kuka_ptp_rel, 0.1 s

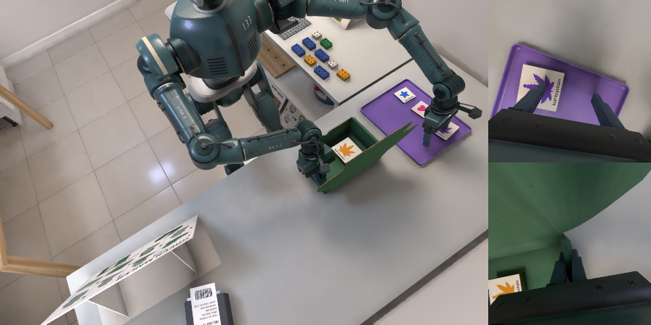R joints 78 5 -95 79 53 -77 80, 537 43 852, 43 0 -90, -1 -100 0, 9. L joints 88 46 -117 48 106 -52 9, 613 474 831, 27 5 -96, 15 -99 -1, 87. Torso joints 379. Base. Camera 777 -252 1765, -44 12 -89, 51 85 -14

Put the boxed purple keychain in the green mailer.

R: PTP_REL {A1 -0.01, A2 0.03, A3 0.01, A4 -0.03, A5 0.02, A6 0.04, A7 -0.05}
R: GRIP(4.3)
L: PTP_REL {A1 2.13, A2 3.51, A3 -0.31, A4 4.09, A5 -1.59, A6 -0.73, A7 0.68}
